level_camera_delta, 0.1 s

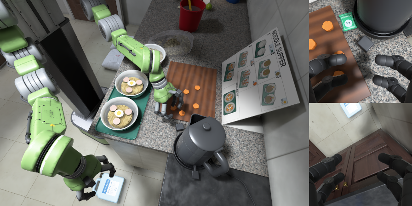R -178 574 47, 13 99 -12, 68 0 73, 59, tips 18 -38 147, 18 37 147, -18 37 147, -18 -37 147. L 89 608 321, 40 86 -33, -65 0 -76, 40, tips 18 28 131, 18 -28 131, -18 -28 130, -18 28 131. Base. Camera 1488, 1 86 52, 100 -1 0

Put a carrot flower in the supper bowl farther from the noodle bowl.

R500500500500500500501t500500500i500500500m500500500r500500500 L556501495497500497499t500500500i500500500m500500500r500500500 B500500500
